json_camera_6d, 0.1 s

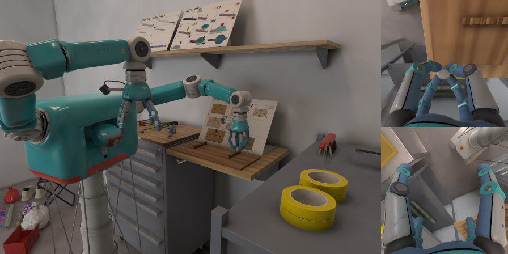R -156 -7 718, 0 97 24, 44 -21 87, 126, tips 0 -73 123, 72 0 123, 0 72 123, -72 0 123. L 213 89 1065, 0 97 24, -5 -24 97, 16, tips 0 14 123, 16 0 122, 0 -16 123, -14 0 123. Base. Camera 431, 0 -97 -24
{"right": {"position": [-0.156, -0.007, 0.718], "rotation": [-0.896, -0.106, 0.430, 0.443, -0.212, 0.871], "gripper": 0.126, "thumb": [0.000, -0.073, 0.123], "index": [0.072, 0.000, 0.123], "middle": [0.000, 0.072, 0.123], "ring": [-0.072, 0.000, 0.123]}, "left": {"position": [0.213, 0.089, 1.065], "rotation": [-0.999, 0.014, -0.051, -0.053, -0.241, 0.969], "gripper": 0.016, "thumb": [0.000, 0.014, 0.123], "index": [0.016, 0.000, 0.122], "middle": [0.000, -0.016, 0.123], "ring": [-0.014, 0.000, 0.123]}, "base": [0.000, 0.000, 0.000]}

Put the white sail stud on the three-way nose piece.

{"right": {"position": [-0.155, -0.007, 0.717], "rotation": [-0.896, -0.106, 0.430, 0.443, -0.212, 0.871], "gripper": 0.126, "thumb": [0.000, -0.073, 0.123], "index": [0.072, 0.000, 0.123], "middle": [0.000, 0.072, 0.123], "ring": [-0.072, 0.000, 0.123]}, "left": {"position": [0.214, 0.090, 1.065], "rotation": [-0.999, 0.014, -0.051, -0.053, -0.242, 0.969], "gripper": 0.002, "thumb": [0.000, 0.001, 0.117], "index": [0.001, 0.000, 0.115], "middle": [0.000, 0.002, 0.114], "ring": [0.003, 0.000, 0.114]}, "base": [-0.008, 0.000, -0.001]}
